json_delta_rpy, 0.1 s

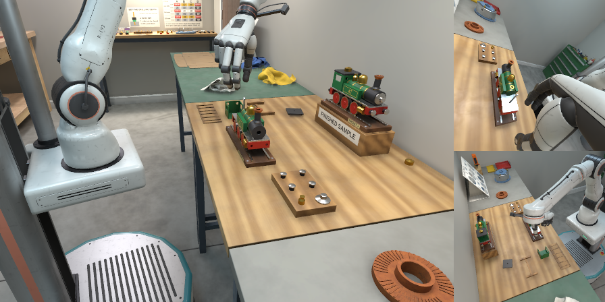R 534 -16 1012, 0 -1 -100, -81 -59 1, 69, tips 21 21 176, 34 111 178, 9 112 178, -14 57 94, -30 55 85. Base. Camera 89 -829 1260, 39 79 -48, 90 -44 1

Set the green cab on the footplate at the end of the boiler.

{"arm": {"position": {"x": 1.8, "y": 7.2, "z": -5.8}, "rotation": {"roll": -0.1, "pitch": 0.2, "yaw": -4.1}}}
